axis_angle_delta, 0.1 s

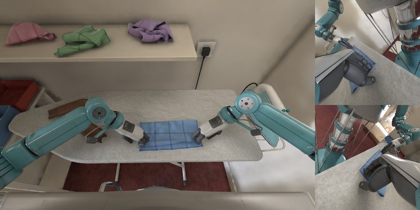R 338 -196 897, 0 0 -100, -25 97 0, 29, tips 15 25 124, 21 68 126, 4 69 125. L 323 89 896, 1 0 -100, 18 98 0, 28, tips 15 -25 125, 21 -68 125, 4 -68 125. Base. Head 0 54. Camera 110 0 1457, 58 0 -81, 0 -100 0

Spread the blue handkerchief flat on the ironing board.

right position: 0.0 0.0 0.9; gripper: 3.0; thumb: 0.0 -0.1 0.0; index: 0.0 0.1 0.0; middle: 0.0 0.1 0.0
left position: 0.0 0.2 0.8; gripper: 3.1; thumb: 0.0 0.1 0.0; index: 0.0 -0.3 0.1; middle: -0.1 -0.1 0.1
